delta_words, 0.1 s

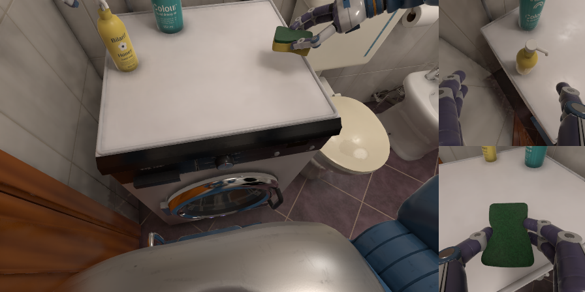R 202 339 522, -79 59 16, 20 -1 98, 43, tips 0 -34 145, 12 24 146, -12 27 147. L -337 198 446, 16 84 51, 91 7 -40, 126, tips 0 75 145, 12 -74 147, -12 -74 147. Camera 1277, 0 87 49, 100 0 0

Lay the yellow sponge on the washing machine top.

R left 35 up 1 near 38 ccw 7 close 15t500505499i500497500m500495499 L right 0 tipaway 0
